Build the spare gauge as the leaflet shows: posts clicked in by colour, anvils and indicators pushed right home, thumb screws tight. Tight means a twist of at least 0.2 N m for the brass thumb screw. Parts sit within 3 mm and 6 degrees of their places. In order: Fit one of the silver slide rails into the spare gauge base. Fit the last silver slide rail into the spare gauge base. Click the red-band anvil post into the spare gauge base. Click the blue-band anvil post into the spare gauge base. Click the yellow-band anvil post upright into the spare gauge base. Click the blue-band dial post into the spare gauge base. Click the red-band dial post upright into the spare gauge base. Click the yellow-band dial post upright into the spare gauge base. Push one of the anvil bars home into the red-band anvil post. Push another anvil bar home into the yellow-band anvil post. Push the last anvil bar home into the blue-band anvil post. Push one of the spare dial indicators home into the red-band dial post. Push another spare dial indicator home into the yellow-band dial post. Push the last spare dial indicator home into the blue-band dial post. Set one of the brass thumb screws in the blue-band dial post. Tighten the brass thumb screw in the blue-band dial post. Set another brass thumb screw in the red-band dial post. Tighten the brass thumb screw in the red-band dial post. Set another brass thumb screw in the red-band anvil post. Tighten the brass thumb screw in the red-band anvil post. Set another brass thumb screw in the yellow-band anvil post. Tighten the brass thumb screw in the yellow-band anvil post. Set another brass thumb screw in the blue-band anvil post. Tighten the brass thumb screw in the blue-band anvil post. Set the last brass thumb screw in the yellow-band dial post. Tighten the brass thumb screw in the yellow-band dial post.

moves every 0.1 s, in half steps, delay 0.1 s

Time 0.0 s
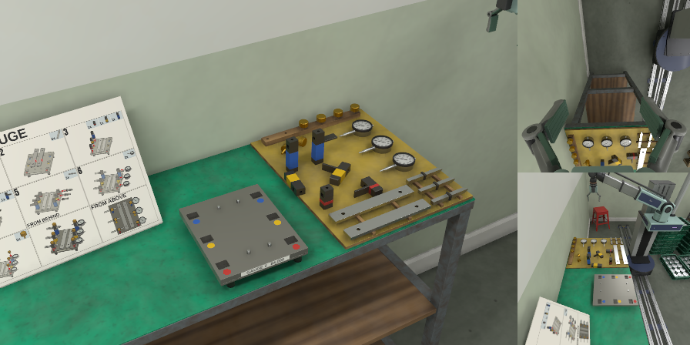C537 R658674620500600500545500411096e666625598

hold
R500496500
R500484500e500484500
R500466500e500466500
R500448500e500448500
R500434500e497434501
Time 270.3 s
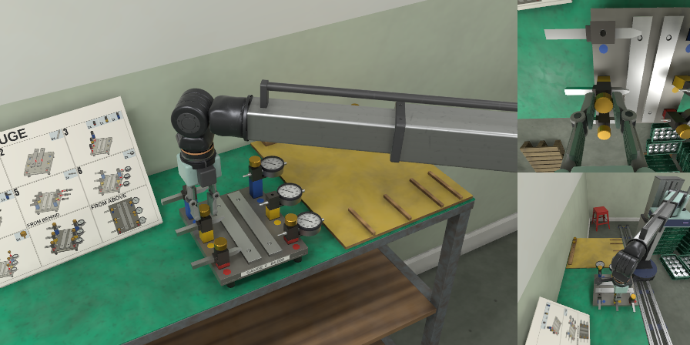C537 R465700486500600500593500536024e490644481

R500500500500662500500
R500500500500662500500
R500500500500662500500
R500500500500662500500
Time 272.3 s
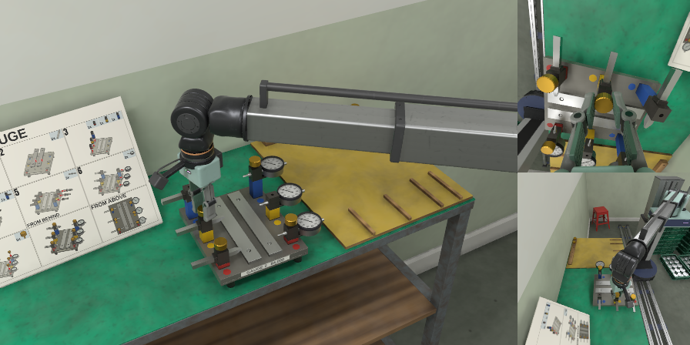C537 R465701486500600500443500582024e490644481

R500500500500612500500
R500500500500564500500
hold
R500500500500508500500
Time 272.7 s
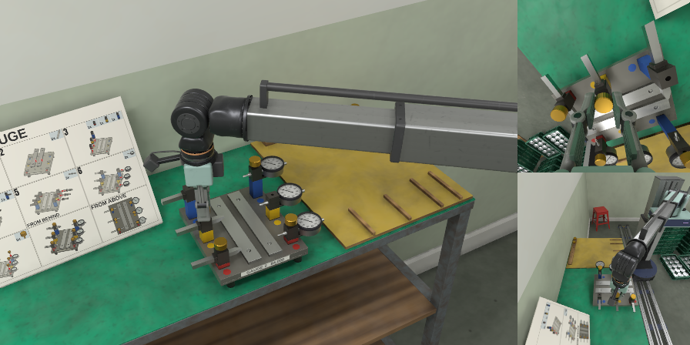C537 R465701486500600500499500600024e490644481

hold
hold
hold
R500500500500486500510
R500500500500466500509
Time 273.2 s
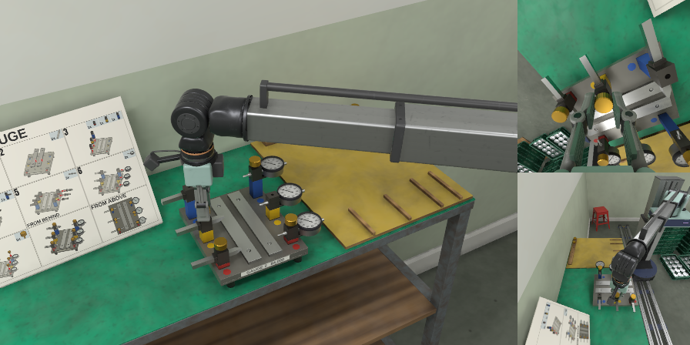C537 R465701486500600500500500600024e490644481

R500500500500426500500
R500500500500386500500
R500500500500358500500
R500500500500344500500
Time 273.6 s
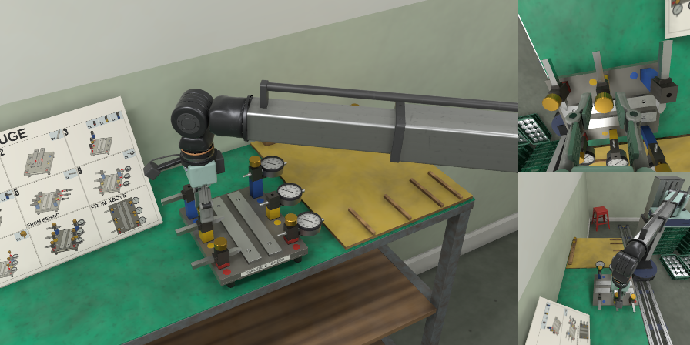C537 R465701486500600500460500592033e490644481

R500500500500340500500
R500500500500338500500
R500500500500338500500
R500500500500338500500
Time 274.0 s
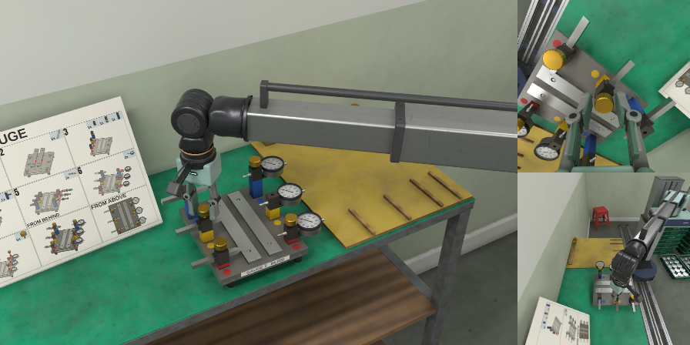C537 R465701486500600500404500527033e490644481

R500500500500338500500
R500500500500338500500
R500500500500338500500
R500500500500338500500
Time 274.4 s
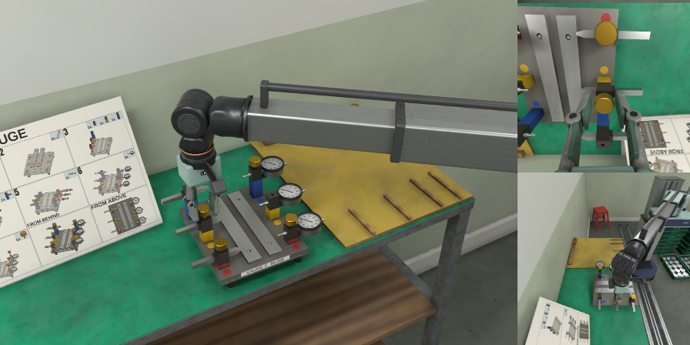C537 R465701486500600500419500442033e490644481

R500500500500338500500
R500500500500338500500
R500500500500338500500
R500500500500338500500
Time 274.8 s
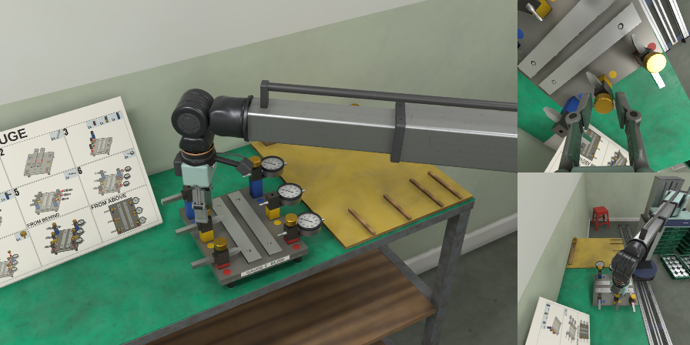C537 R465701486500600500494500400033e490644481

R500500500500338500500
R500500500500338500500
R500500500500338500500
R500500500500338500500
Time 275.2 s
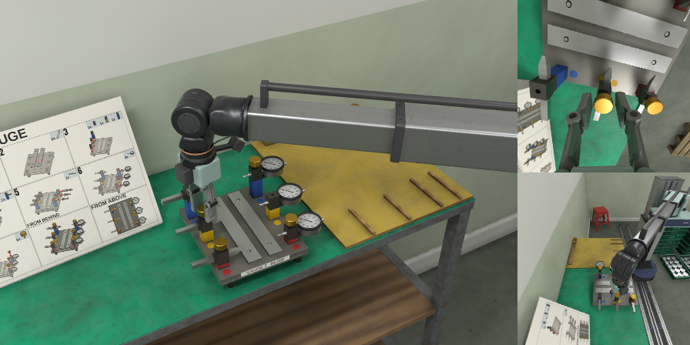C537 R465701486500600500574500433033e490644482

R500500500500338500500
R500500500502338501500
R500500500502338501500
R500500500500338500500
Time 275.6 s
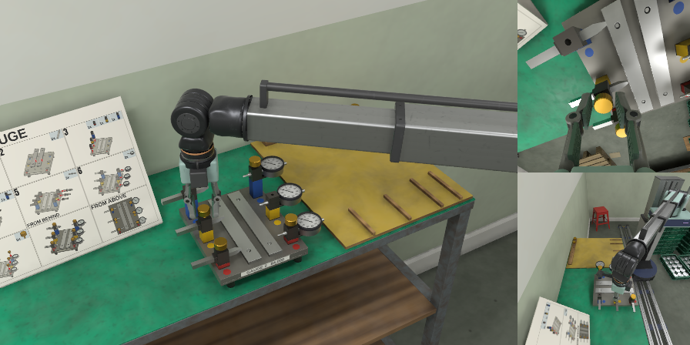C537 R465701486500600500599500516033e490644482

R500500500500338500500
R500500500500350500466
hold
R500500500500470500500
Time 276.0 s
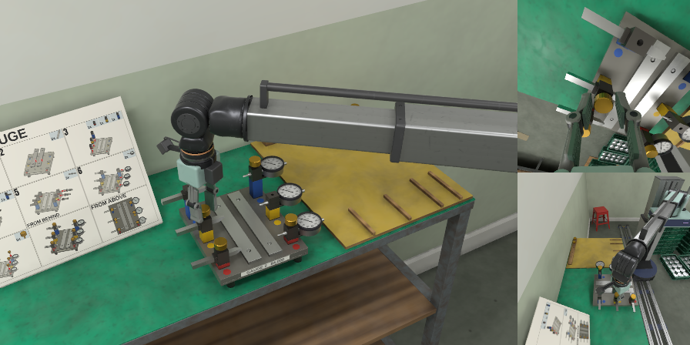C537 R465701486500600500552500586030e490644481

R500500500500548500500
R500500500500606500500
R500502500500642500500
R500502500500656500500
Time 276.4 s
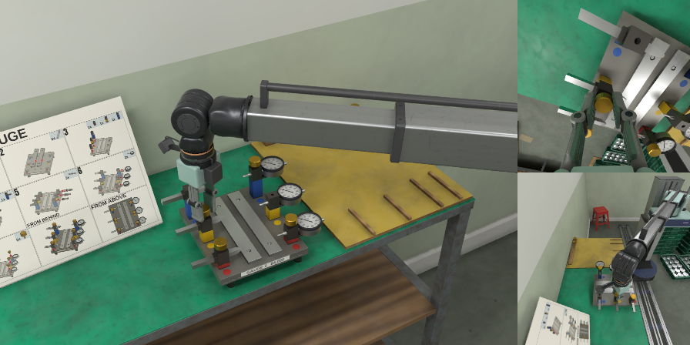C537 R465701486500600500570500572024e490644481

R500502500500660500500
R500500500500662500500
R500500500500662500500
R500502500500662500500
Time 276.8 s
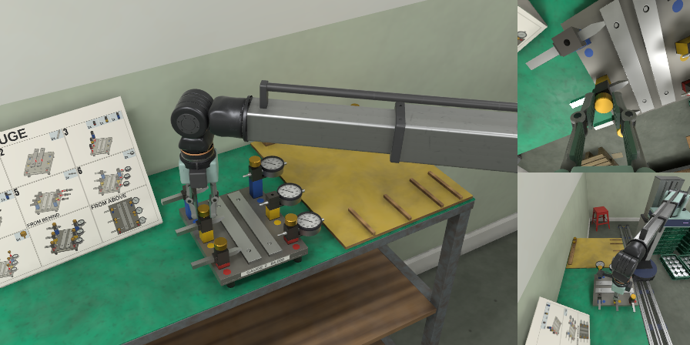C537 R465701486500600500600500492024e490644481

R500502500500662500500
R500502500500662500500
R500502500500662500500
R502500501500662500500
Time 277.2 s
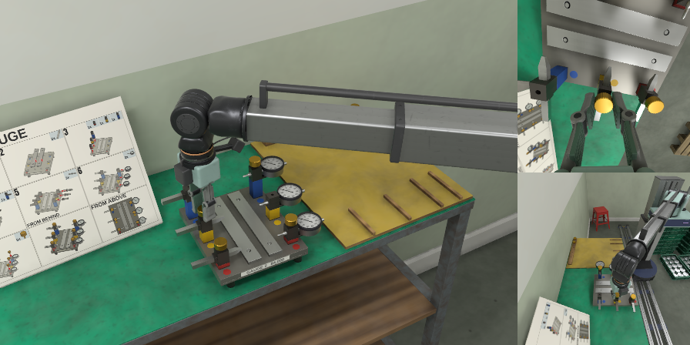C537 R465701486500600500556500417024e489644481

R502500501500662500500
R502500501500662500500
R501502498500662500500
R501502498500662500500
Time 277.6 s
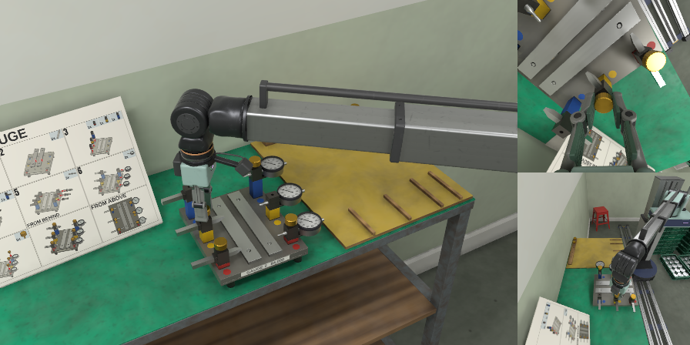C537 R465701486500600500470500404024e490644482

R501500498500662500500
R501500498500662500500
R501500498500662500500
R501500498500662500500
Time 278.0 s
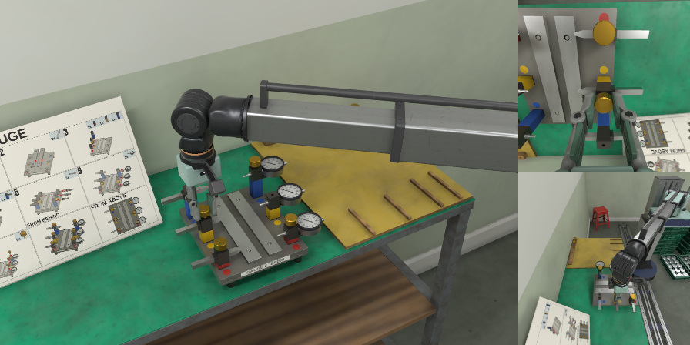C537 R465701486500600500407500463024e490644482

R501502498500662500500
R501502498500662500500
R501502498500662500500
R501502498500662500500
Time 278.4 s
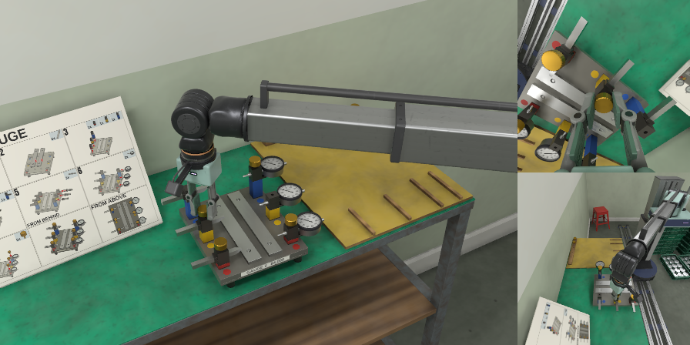C537 R465701486500600500413500550024e490645481

R501502498500662500500
R500500500500654500500
R500500500500612500500
R500500500500564500500
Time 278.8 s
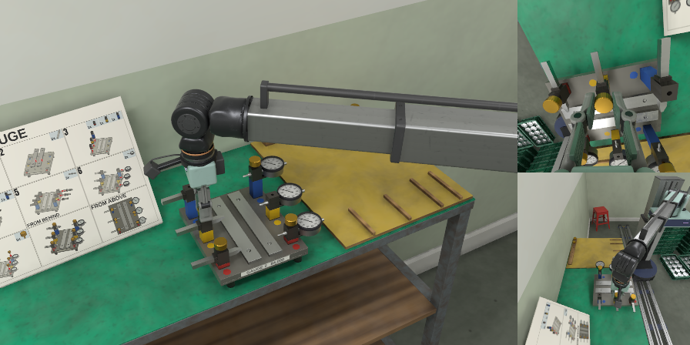C537 R465701486500600500482500598024e490645481

hold
R500500500500508500500
hold
hold
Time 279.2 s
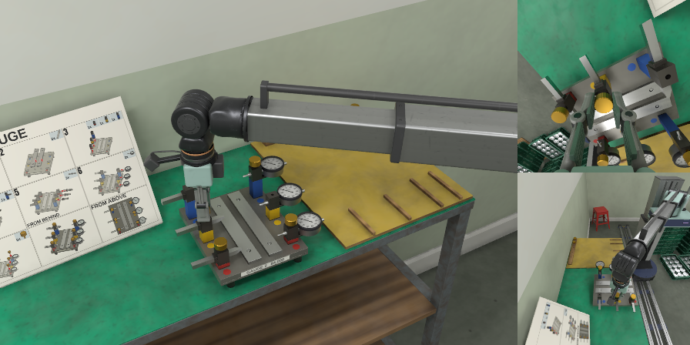C537 R465701486500600500500500600024e490645481

hold
R500500500500486500510
R500500500500466500509
R500500500500426500500
R500500500500386500500
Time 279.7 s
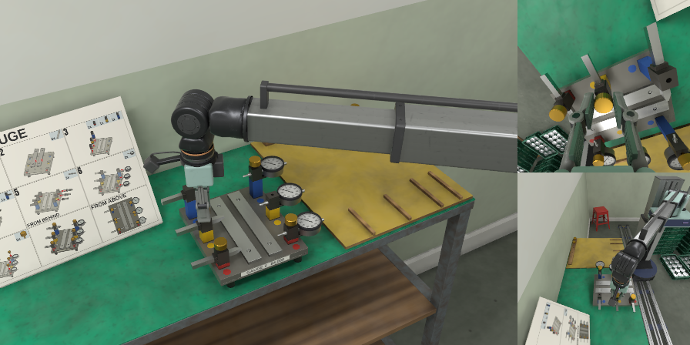C537 R465701486500600500491500600033e490645481

R500500500500358500500
R500500500500344500500
R500500500500340500500
R500500500500338500500
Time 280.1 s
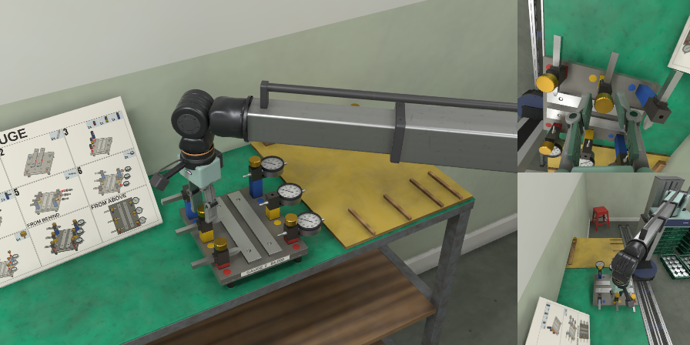C537 R465701486500600500425500566033e490645481

R500500500500338500500
R500500500500338500500
R500500500500338500500
R500500500500338500500
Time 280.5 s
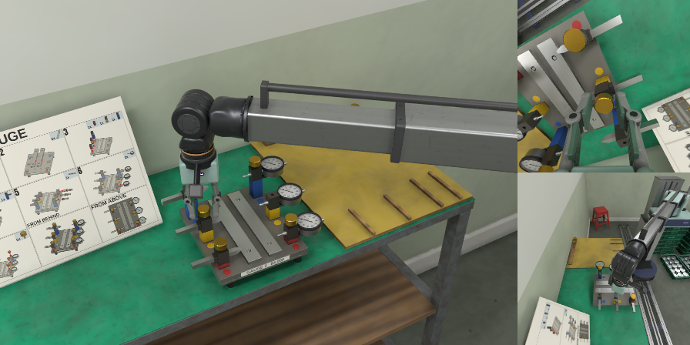C537 R465701486500600500401500483033e490645481

R500500500500338500500
R500500500500338500500
R500500500500338500500
R500500500500338500500
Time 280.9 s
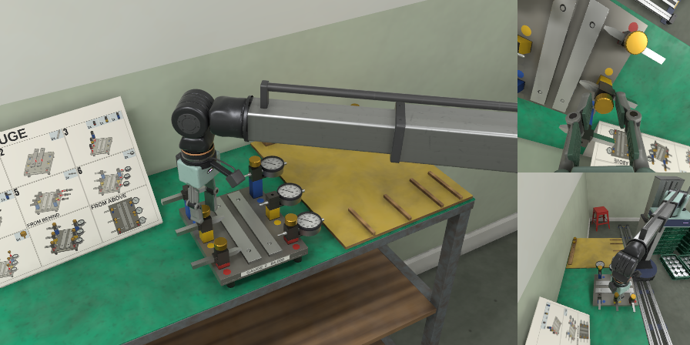C537 R465701486500600500452500412033e490645482

R500500500500338500500
R500500500500338500500
R500500500500338500500
R500500500500338500500
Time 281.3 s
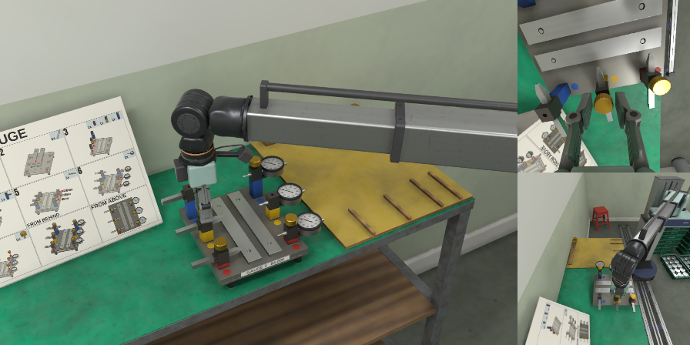C537 R465701486500600500538500407033e490645482

R500500500502338501500
R500500500502338501500
R500500500500338500500
R500500500500338500500
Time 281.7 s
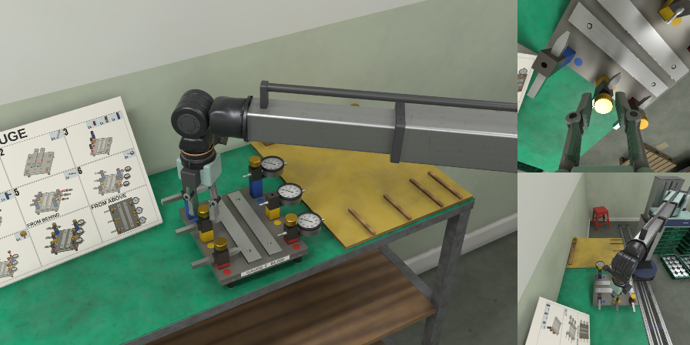C537 R465701486500600500596500472033e490645481

R500500500500338500500
R500500500500338500500
R500500500500338500500
R500500500500350500467
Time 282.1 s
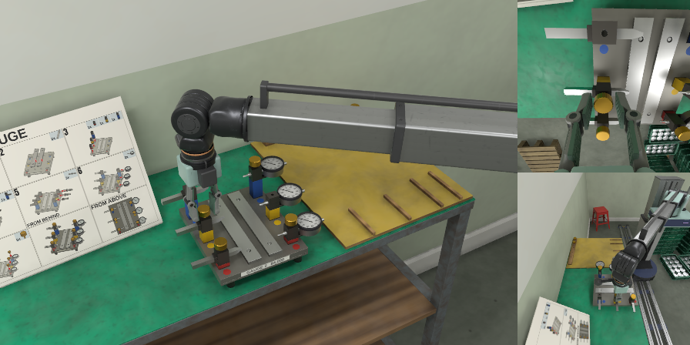C537 R465701486500600500582500557033e490645481

hold
R500500500500468500500
R500500500500548500500
R500500500500606500500
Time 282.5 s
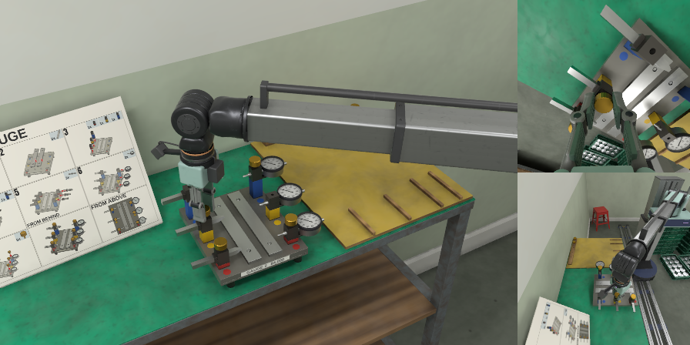C537 R465701486500600500545500589024e490645481

R500502500500642500500
R500502500500656500500
R500502500500662500500
R500500500500662500500
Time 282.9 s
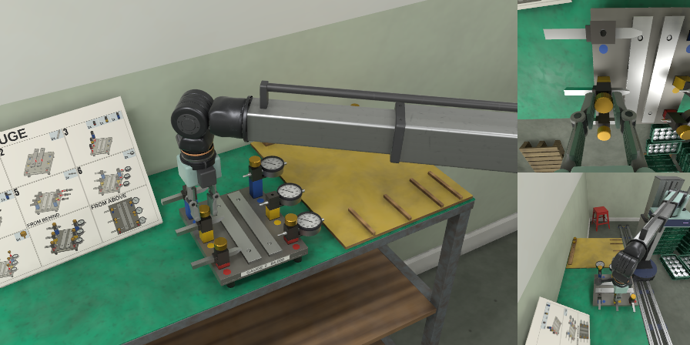C537 R465701486500600500593500536024e490645481

R500500500500662500500
R500500500500662500500
R500502500500662500500
R500502500500662500500
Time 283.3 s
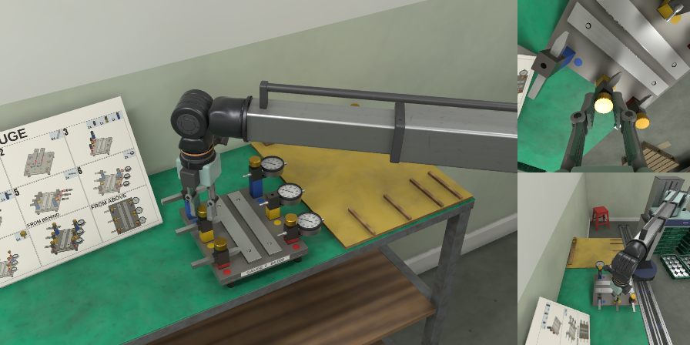C537 R465701486500600500586500449024e490645481

R502500501500662500500
R502500501500662500500
R502500501500662500500
R502500501500662500500
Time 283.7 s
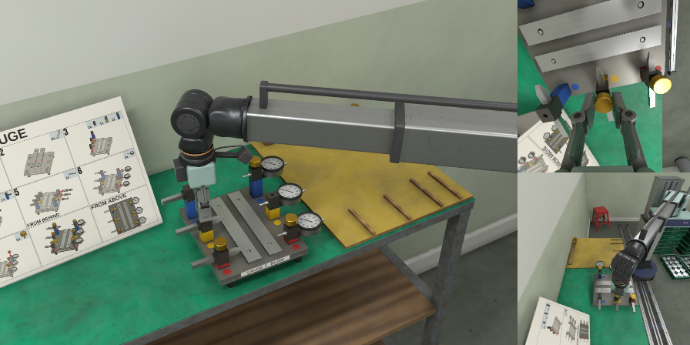C537 R465701486500600500515500401024e490645481

R503500499500662500500
R501500498500662500500
R501500498500662500500
R501500498500662500500
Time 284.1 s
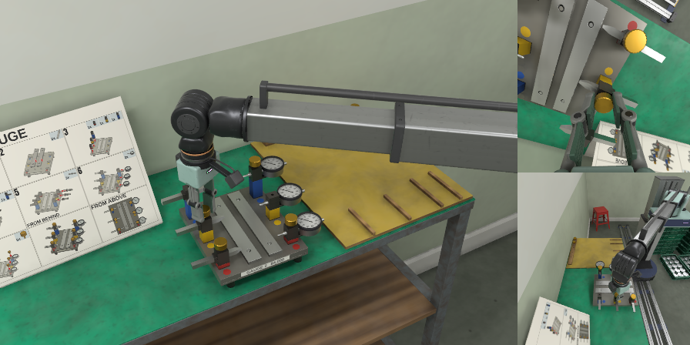C537 R465701486500600500432500427024e490645481

R501500498500662500500
R501500498500662500500
R501500498500662500500
R501500498500662500500
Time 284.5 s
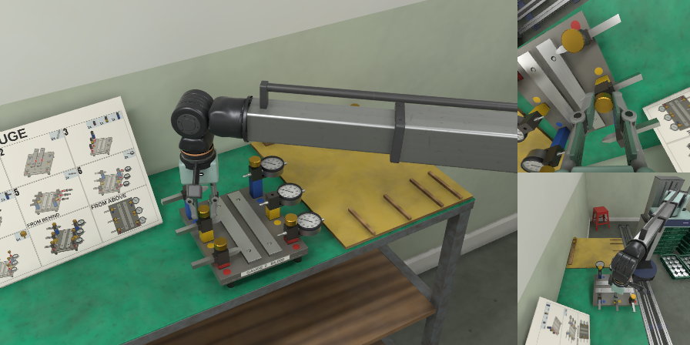C537 R465701486500600500400500507024e490645481

R501502498500662500500
R501502498500662500500
R501500498500662500500
R500500500500654500500
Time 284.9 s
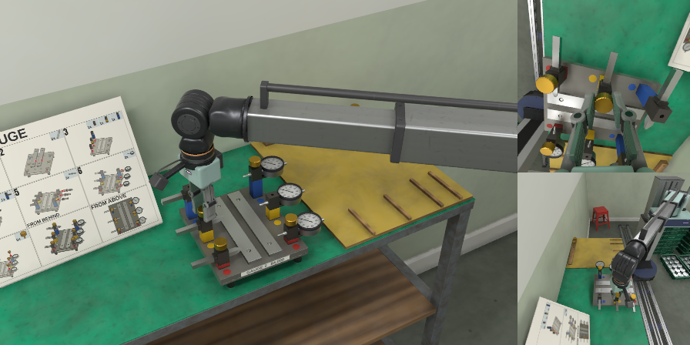C537 R465701486500600500443500582024e490645481

R500500500500612500500
R500500500500564500500
R500500500500526500500
hold
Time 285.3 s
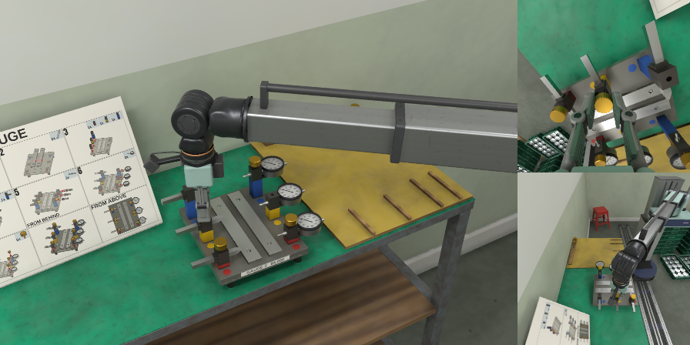C537 R465701486500600500499500600024e490645481

hold
hold
R500500500500486500510
R500500500500466500509
R500500500500424500500
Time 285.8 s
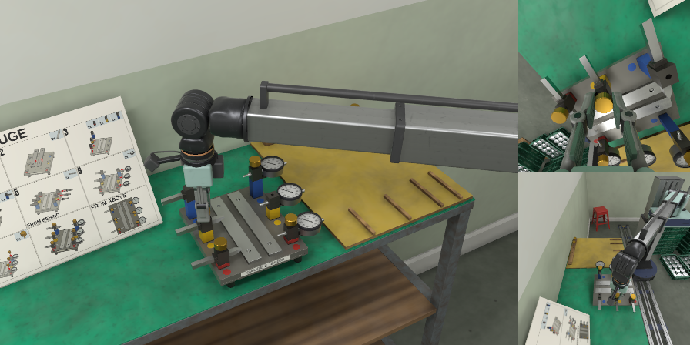C537 R465701486500600500500500600024e490645481

R500500500500386500500
R500500500500358500500
R500500500500344500500
R500500500500340500500
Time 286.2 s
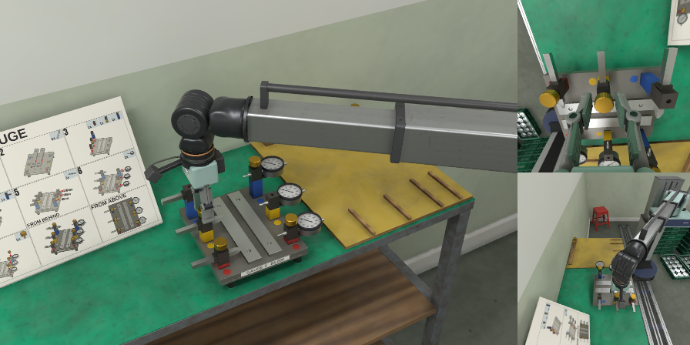C537 R465701486500600500450500587033e490645481

R500500500500338500500
R500500500500338500500
R500500500500338500500
R500500500500338500500
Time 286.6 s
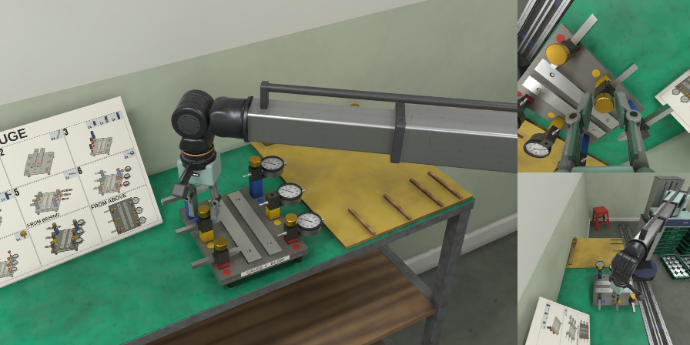C537 R465701486500600500401500516033e490645481

R500500500500338500500
R500500500500338500500
R500500500500338500500
R500500500500338500500
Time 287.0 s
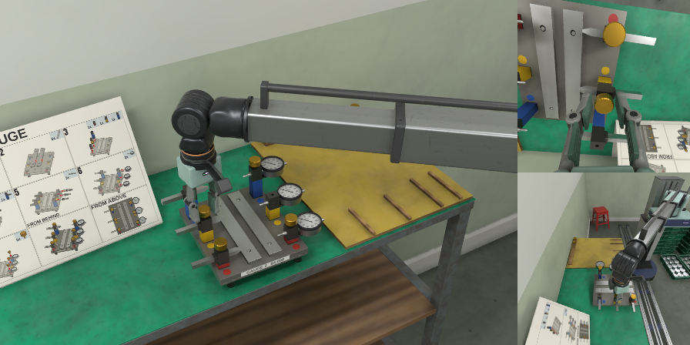C537 R465701486500600500426500433033e490645481

R500500500500338500500
R500500500500338500500
R500500500500338500500
R500500500500338500500
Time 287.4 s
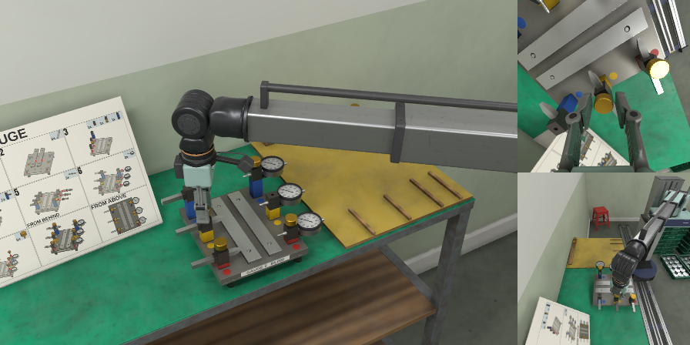C537 R465701486500600500506500400033e490645482

R500500500500338500500
R500500500500338500500
R500500500502338501500
R500500500502338501500
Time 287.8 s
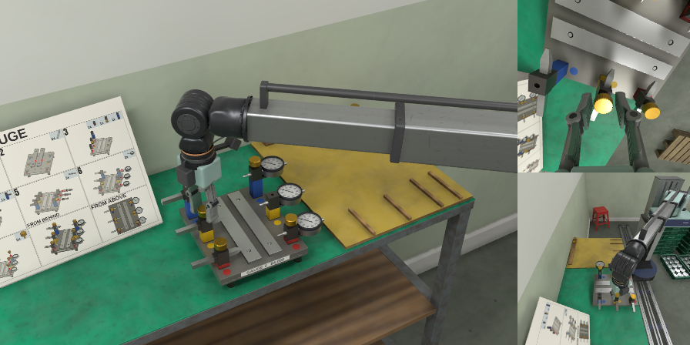C537 R465701486500600500581500442033e490645482

R500500500500338500500
R500500500500338500500
R500500500500338500500
R500500500500338500500
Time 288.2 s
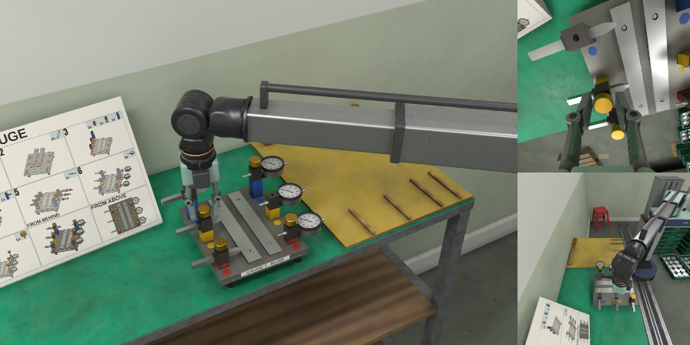C537 R465701486500600500596500527033e490645481

R500500500500350500467
R500500500500402500500
R500500500500470500500
R500500500500548500500
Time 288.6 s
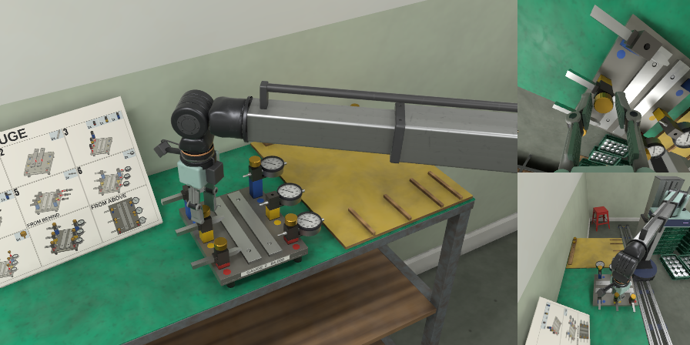C537 R465701486500600500546500589031e490645481

R500500500500604500500
R500500500500640500500
R500500500500654500500
R500500500500658500500
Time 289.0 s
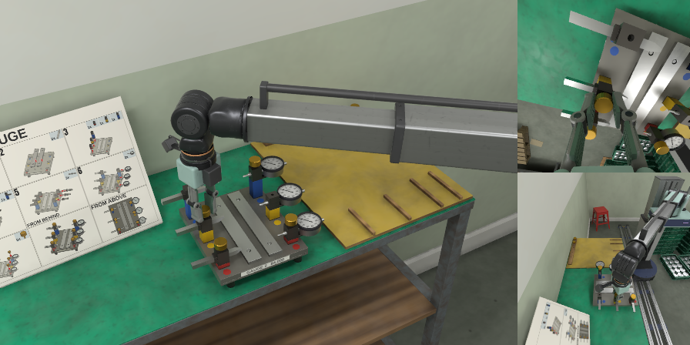C537 R465701486500600500577500564024e490645481

R500500500500658500500
R500500500500658500500
R500500500500660500500
R500500500500660500500
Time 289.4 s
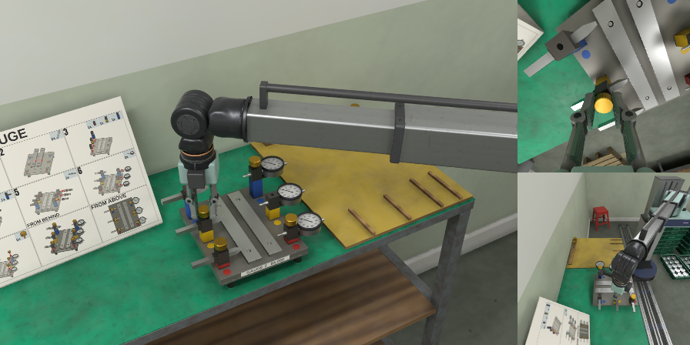C537 R465701486500600500599500483024e490645481

R500500500500660500500
R502500501500658500500
R502500501500658500500
R502500501500660500500
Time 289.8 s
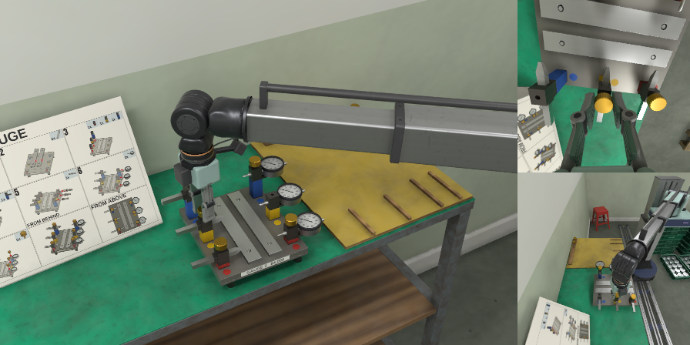C537 R465701486500600500549500413024e490645481

R502500501500660500500
R501500498500660500500
R501500498500660500500
R501500498500660500500
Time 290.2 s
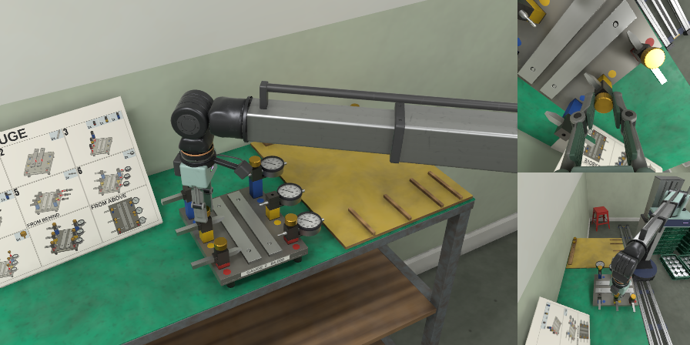C537 R465701486500600500465500407024e490645482

R501500498500658500500
R501500498500658500500
R501500498500658500500
R501500498500660500500
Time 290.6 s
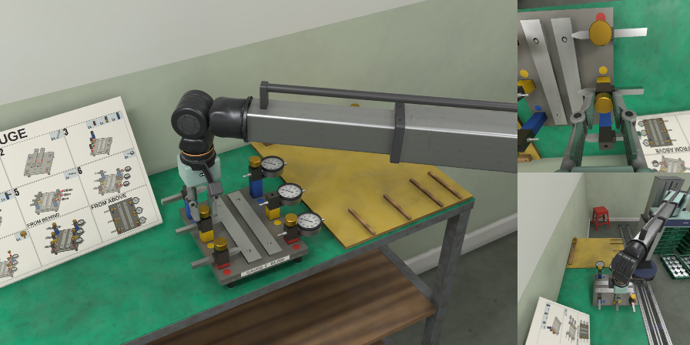C537 R465701486500600500405500467024e490645481

R501500498500652500500
R501500498500612500500
R501500498500564500500
hold
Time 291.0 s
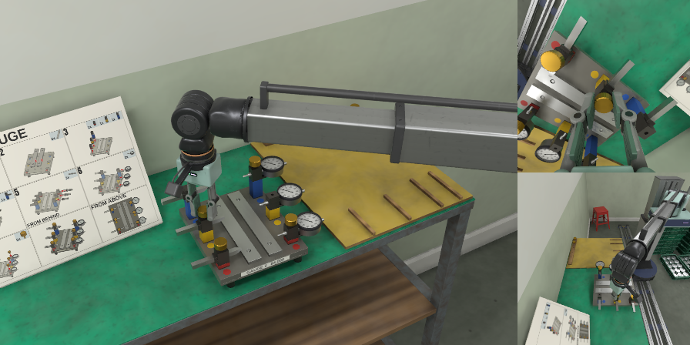C537 R465701486500600500411500546024e490645481

hold
hold
hold
R500500500498502499511
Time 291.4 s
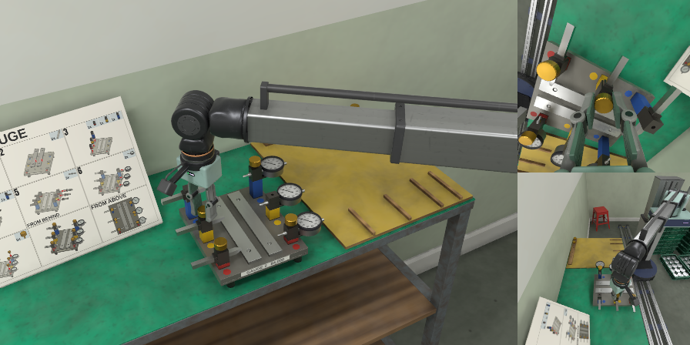C537 R465701486500600500417500556024e490645481

hold
hold
R500500500
hold
